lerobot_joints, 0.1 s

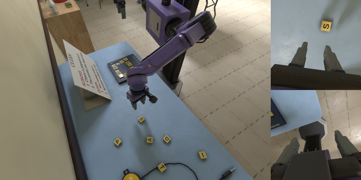R joints 151 42 69 117 -5 -112 104, 338 -119 247, 0 0 -100, 0 -100 0, 94. L joints 163 50 -8 84 -22 -84 -59, 464 550 87, 0 -1 -100, 95 30 0, 43. Torso joints 548. Base. Camera 568 882 673, -16 -58 -80, -94 34 -5
{"right_j1.pos": 151.2, "right_j2.pos": 42.0, "right_j3.pos": 68.8, "right_j4.pos": 117.4, "right_j5.pos": -4.9, "right_j6.pos": -111.9, "right_j7.pos": 103.9, "right_grip.pos": 100, "left_j1.pos": 162.8, "left_j2.pos": 50.3, "left_j3.pos": -8.4, "left_j4.pos": 84.2, "left_j5.pos": -22.2, "left_j6.pos": -83.7, "left_j7.pos": -58.7, "left_grip.pos": 45, "t1.pos": 547.5, "forward.pos": 0.0, "left.pos": 0.0, "turn_left.pos": 0.0}

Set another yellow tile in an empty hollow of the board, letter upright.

{"right_j1.pos": 151.2, "right_j2.pos": 42.0, "right_j3.pos": 68.8, "right_j4.pos": 117.4, "right_j5.pos": -4.9, "right_j6.pos": -112.0, "right_j7.pos": 103.9, "right_grip.pos": 100, "left_j1.pos": 161.0, "left_j2.pos": 55.4, "left_j3.pos": -11.2, "left_j4.pos": 72.4, "left_j5.pos": -21.9, "left_j6.pos": -87.1, "left_j7.pos": -65.4, "left_grip.pos": 45, "t1.pos": 547.4, "forward.pos": 0.0, "left.pos": 0.0, "turn_left.pos": 0.0}
